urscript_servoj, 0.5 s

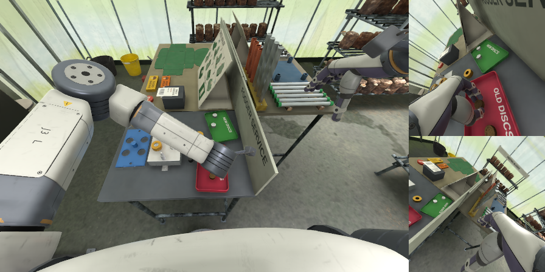R joints 98 89 -63 132 -92 89 -137, 398 -345 312, 0 0 -100, 100 0 0, 96, tips 15 -12 123, 21 106 124, 4 106 125, -13 107 122, -28 104 102. L joints 95 0 -115 116 53 -89 131, 402 -62 39, 0 1 -100, -99 -12 0, 16, tips 15 -30 124, 24 -59 125, 6 -62 125, -10 -43 56, -22 -42 51. Torso joints 631. Base. Head -6 52. Camera 125 -9 555, 61 -6 -79, -10 -99 0
servoj([1.7056, 1.5504, -1.0927, 2.3092, -1.6006, 1.5535, -2.3852]) # right
rq_move(0) # right
set_thumb([0.015, -0.012, 0.123]) # right
set_index([0.021, 0.106, 0.124]) # right
set_middle([0.004, 0.106, 0.125]) # right
set_ring([-0.013, 0.107, 0.122]) # right
set_little([-0.028, 0.104, 0.102]) # right
servoj([1.6527, -0.0009, -2.0126, 2.0299, 0.9233, -1.5464, 2.2853]) # left
rq_move(212) # left
set_thumb([0.015, -0.030, 0.124]) # left
set_index([0.024, -0.059, 0.125]) # left
set_middle([0.006, -0.062, 0.125]) # left
set_ring([-0.010, -0.043, 0.056]) # left
set_little([-0.022, -0.042, 0.051]) # left
set_torso([0.631])
set_base([0.000, 0.000, 0.0000])
set_head([-0.1022, 0.9093])

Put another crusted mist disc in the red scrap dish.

servoj([1.7078, 1.5544, -1.1010, 2.3121, -1.6029, 1.5475, -2.3852]) # right
servoj([1.5647, -0.0166, -2.0045, 1.9924, 0.8595, -1.5827, 2.2729]) # left
rq_move(254) # left
set_thumb([0.015, -0.040, 0.121]) # left
set_index([0.023, -0.055, 0.123]) # left
set_middle([0.006, -0.055, 0.122]) # left
set_ring([-0.010, -0.044, 0.056]) # left
set_little([-0.021, -0.041, 0.052]) # left
set_torso([0.632])
set_base([0.000, 0.000, 0.0002])
